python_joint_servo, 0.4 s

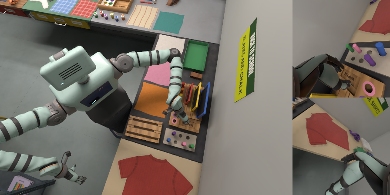R joints 9 135 -26 140 74 -26 76, 345 -364 173, -12 0 -99, 99 0 -12, 81, tips 13 -10 103, 18 89 104, 3 90 105. L joints 55 76 -51 115 74 -81 88, 521 300 138, -1 0 -100, -99 -13 1, 35, tips 13 -16 104, 18 -63 105, 4 -63 105. Torso joints 243. Base. Camera 546 46 1049, -30 19 -93, 66 75 -6
right.servo_j([0.159, 2.362, -0.462, 2.439, 1.285, -0.460, 1.323])
right.gripper.move(0.081)
right.move_thumb(0.013, -0.010, 0.103)
right.move_index(0.018, 0.089, 0.104)
right.move_middle(0.003, 0.090, 0.105)
left.servo_j([0.960, 1.328, -0.883, 2.000, 1.289, -1.417, 1.529])
left.gripper.move(0.035)
left.move_thumb(0.013, -0.016, 0.104)
left.move_index(0.018, -0.063, 0.105)
left.move_middle(0.004, -0.063, 0.105)
torso.move(0.243)
base.move(0.000, 0.000, 0.000)

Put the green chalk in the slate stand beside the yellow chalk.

right.servo_j([0.162, 2.363, -0.465, 2.440, 1.284, -0.458, 1.323])
left.servo_j([1.095, 1.088, -0.910, 1.667, 1.282, -1.413, 1.357])
left.gripper.move(0.036)
left.move_thumb(0.013, -0.015, 0.104)
left.move_middle(0.004, -0.064, 0.105)
